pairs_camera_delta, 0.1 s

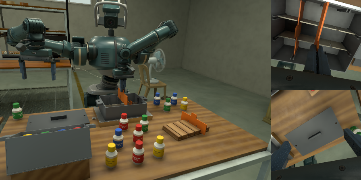R -419 -57 781, -7 95 32, -99 -3 -11, 110. L -73 -1 1027, -6 95 32, -93 7 -37, 2. Base. Camera 492, 6 -95 -32

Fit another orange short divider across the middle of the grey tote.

R: position x=+0 y=+0 z=+0 | L: position x=+0 y=+8 z=+3 grip=-2 | base forward=+0 left=+0 turn_left=+0.0
